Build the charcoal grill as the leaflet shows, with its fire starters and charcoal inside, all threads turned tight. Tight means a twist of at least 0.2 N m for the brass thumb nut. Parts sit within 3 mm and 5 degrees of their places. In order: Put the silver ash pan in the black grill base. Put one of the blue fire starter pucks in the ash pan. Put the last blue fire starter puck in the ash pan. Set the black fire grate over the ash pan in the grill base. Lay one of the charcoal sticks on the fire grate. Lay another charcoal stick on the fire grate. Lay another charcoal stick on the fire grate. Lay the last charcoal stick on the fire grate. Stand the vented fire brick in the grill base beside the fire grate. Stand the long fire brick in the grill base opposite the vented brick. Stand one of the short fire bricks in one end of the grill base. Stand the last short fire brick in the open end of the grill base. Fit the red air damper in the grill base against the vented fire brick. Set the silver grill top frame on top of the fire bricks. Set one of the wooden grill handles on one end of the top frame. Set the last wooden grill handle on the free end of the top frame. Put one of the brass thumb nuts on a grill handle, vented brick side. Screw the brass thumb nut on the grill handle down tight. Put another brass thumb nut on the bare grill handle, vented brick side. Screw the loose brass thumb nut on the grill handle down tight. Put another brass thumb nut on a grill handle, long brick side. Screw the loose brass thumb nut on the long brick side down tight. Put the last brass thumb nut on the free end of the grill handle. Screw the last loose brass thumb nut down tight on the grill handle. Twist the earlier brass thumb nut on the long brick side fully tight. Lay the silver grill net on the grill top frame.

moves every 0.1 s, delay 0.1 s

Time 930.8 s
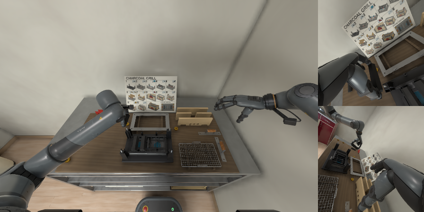C545 R581597335473595515417469546096t517487622i529606623m506607625r482607621e627563232 L453622342498598480514480403054t517501624i528405626m506456564r487458557e396598267 E500545

L549484481496500499500
L549484479496500499500e524499528
L546484474500500500500e512486527
L541487469504500500500e507485521
L534500466508500500500e507498508
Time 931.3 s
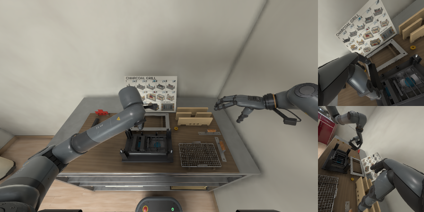C545 R581597335473595515417469546096t517487622i529606623m506607625r482607621e627563232 L478614330499598479514479403054t517501624i528405626m506456564r487458557e405595280 E500545

L527516467510500499500e506509497
L516534479509501499500e498511488
L506548492507501500500e491509482
L500554499507500500500e492513477
L499551500506500499500e494514477
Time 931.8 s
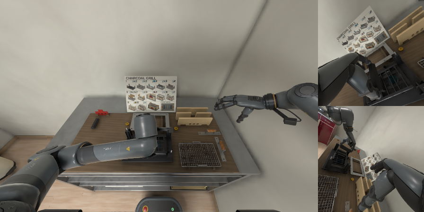C545 R581597335473595515417469546096t517487622i529606623m506607625r482607621e627564232 L486630322498600493513494401054t517501624i528405626m506456564r487458557e405601274 E500545

L499540499504500499500e496510483
L499526499503500500500e498505491
L500514500
hold
hold
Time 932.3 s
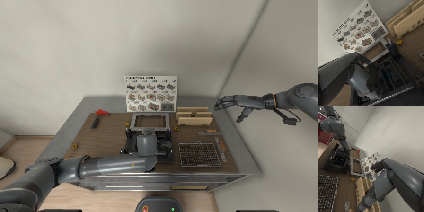C545 R581597335473595515417469546096t517487622i529606623m506607625r482607621e627563232 L486646322498600499513500401054t517501624i528405626m506456564r487458557e404603270 E500545

L499499500
hold
hold
hold
hold
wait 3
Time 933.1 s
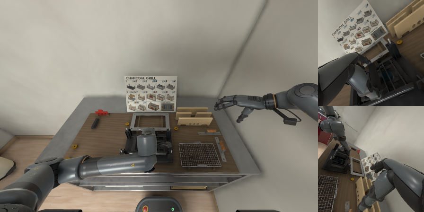C545 R581597335473595515417469546096t517487622i529606623m506607625r482607621e627563232 L486645321498600499513500401054t517501624i528405626m506456564r487458557e404603269 E500545

L500501500
L501503500501499499500
L501505500501499498500
L501505500
L500505500
L500505500
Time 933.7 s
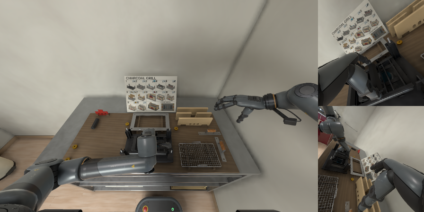C545 R581597335473595515417469546096t517487622i529606623m506607625r482607621e627563232 L487648322500600500514500401054t517501624i528405626m506456564r487458557e404604268 E500545

L500505500
L500505500
L500505500
L500505499t503490501m500499500r500499499
L500505499
